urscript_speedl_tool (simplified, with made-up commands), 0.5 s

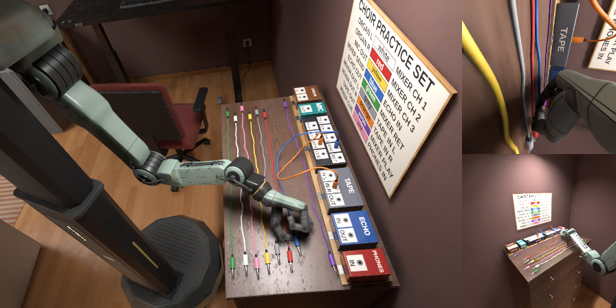R 93 790 322, 12 56 -82, 99 -2 14, 0, tips 21 42 129, 25 69 131, 8 52 80, -13 49 72. Base. Camera 797, -9 76 65, 99 12 0

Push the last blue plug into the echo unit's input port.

speedl(in_tool([-0.039, 0.003, -0.026, 0.00, 0.01, 0.00]), a=5)
rq_move(255)
set_thumb([0.000, 0.000, 0.000])
set_index([0.000, 0.000, 0.000])
set_middle([0.000, 0.002, -0.009])
set_ring([0.000, 0.003, -0.008])
set_base([0.000, 0.000, 0.000])
